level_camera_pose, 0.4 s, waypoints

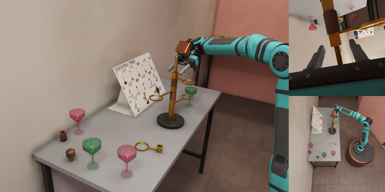R 175 410 1208, -64 44 -63, 70 0 -71, 62. Camera 707, 2 42 91, 100 -4 0
R544602552436544437570500429062

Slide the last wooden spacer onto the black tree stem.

R524573538423553465541500409062
